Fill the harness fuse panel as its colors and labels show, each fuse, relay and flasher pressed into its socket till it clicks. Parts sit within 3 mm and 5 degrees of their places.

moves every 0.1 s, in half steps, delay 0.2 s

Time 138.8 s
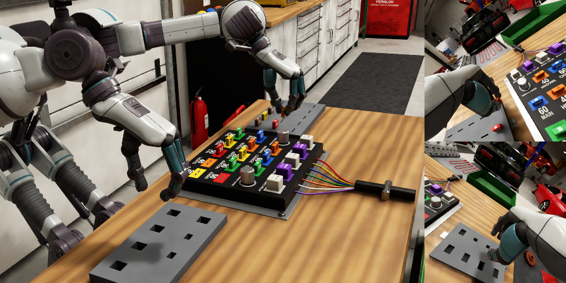C523 R469595431500600500589500455037t522530653i533587655m509586654e334568441 L542605553505600497411506546004t521453653i534429655m509429654e516564684

L417498422e514488405
L417500422e511488404
L419500421e507488398
L419500421e503488396
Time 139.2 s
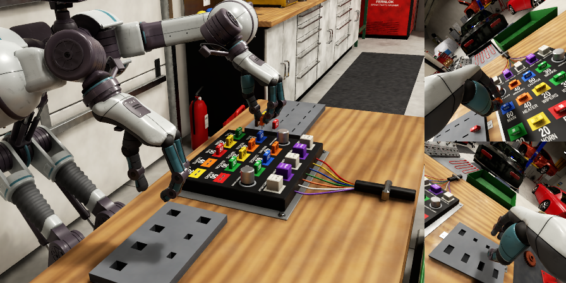C523 R469595431500600500589500455037t522530653i533587655m509586654e334568441 L525604538505600497411505545004t521453653i533429655m510430654e520561666

L416500420e497486392
L417500422e493488393
L418504423e489490394
L428508429e486492404
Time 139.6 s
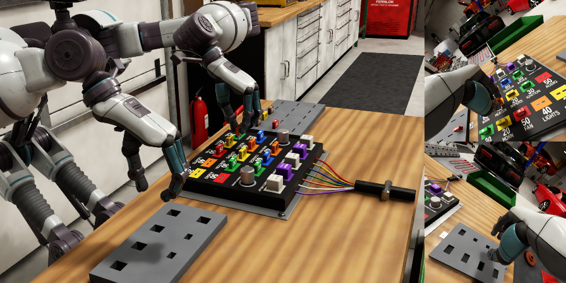C523 R469595431500600500589500455037t522530653i533587655m509586654e334568441 L508604521505600497411505545004t521453653i533429655m510430654e521558645

L439514441
L461520464
L480522483
L495516496500500500500
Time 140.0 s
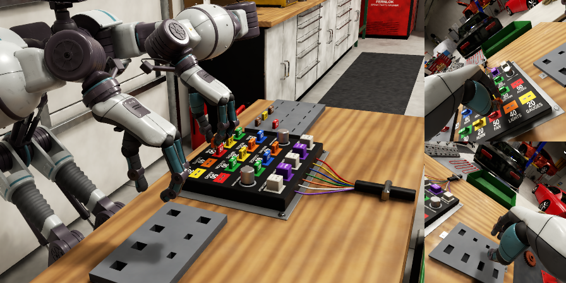C523 R469595431500600500589500455037t522530653i533587655m509586654e334568441 L493605507504600497411505545004t521453653i533429655m510430654e518557626

L500510500
hold
hold
hold
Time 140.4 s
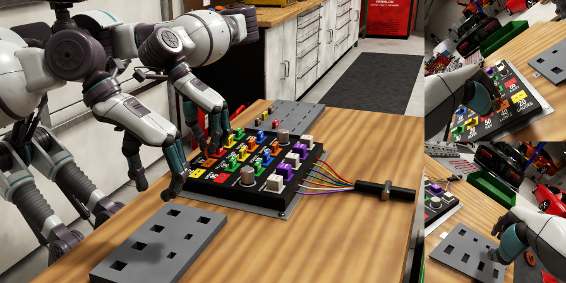C523 R469595431500600500590500455037t522530653i533587655m509586654e334568441 L491609505504600497411505545004t521453653i533429655m510430654e518559622

L500500500
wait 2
L502506499
L500512497
L500516500500498500500
